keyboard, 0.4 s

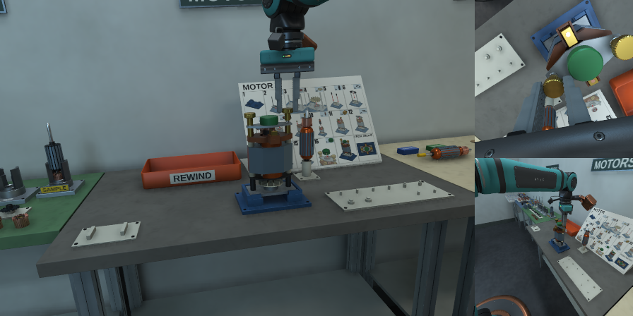R 107 89 698, 0 100 0, -99 0 16, 23. Base. Camera 313, -2 28 96, 100 6 0

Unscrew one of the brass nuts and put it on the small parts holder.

> r1 q47 x11
